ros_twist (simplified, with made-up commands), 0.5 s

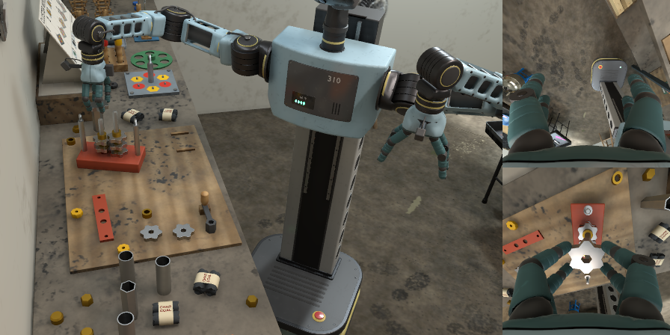R 306 -598 221, 1 1 -100, -94 -35 -1, 40, tips 19 -27 130, 19 28 131, -19 29 131, -19 -29 131. L 376 293 364, 0 0 -100, 0 -100 0, 112, tips 19 66 131, 19 -66 131, -19 -66 131, -19 66 131. Base. Camera 1447 324 1051, -75 -29 -59, -40 92 6

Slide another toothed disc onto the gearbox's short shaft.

right_twist: {linear: {x: 0.000, y: 0.000, z: -0.011}, angular: {x: 0.00, y: 0.00, z: 0.00}}
right_gripper: {position: 0.025}
right_thumb: {thumb_x: 0.000, thumb_y: 0.000, thumb_z: 0.000}
right_index: {index_x: 0.000, index_y: 0.000, index_z: 0.000}
right_middle: {middle_x: 0.000, middle_y: 0.000, middle_z: 0.000}
right_ring: {ring_x: 0.000, ring_y: 0.000, ring_z: 0.000}
left_twist: {linear: {x: 0.000, y: 0.000, z: 0.000}, angular: {x: 0.00, y: 0.00, z: 0.00}}
left_gripper: {position: 0.112}
left_thumb: {thumb_x: 0.000, thumb_y: 0.000, thumb_z: 0.000}
left_index: {index_x: 0.000, index_y: 0.000, index_z: 0.000}
left_middle: {middle_x: 0.000, middle_y: 0.000, middle_z: 0.000}
left_ring: {ring_x: 0.000, ring_y: 0.000, ring_z: 0.000}
cmd_vel: {linear: {x: 0.000, y: 0.000}, angular: {z: 0.000}}
